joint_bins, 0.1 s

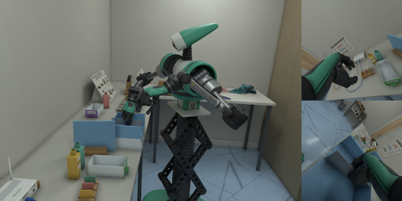R joints 47 50 -71 125 49 -52 -7, 365 -26 127, 23 -3 -97, 25 97 3, 1, tips 15 39 124, 23 55 125, 6 55 125, -10 42 60, -21 41 54. L joints -32 55 63 131 76 -69 4, 379 427 373, 34 -2 -94, -94 9 -34, 26, tips 15 -26 125, 23 -67 125, 7 -67 125, -10 -41 66, -22 -39 59. Torso joints 386. Base. Camera 627 1395 719, -26 -92 -29, -96 26 4

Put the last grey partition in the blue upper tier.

128 128 128 127 128 128 128 0 128 128 128 128 128 128 128 128 128 128 128 128 128 128 128 128 128 128 128 128 128 128 70 128 128 128 128 128 128 128 128 128 128 128 128 128 128 128 128 128 128 128
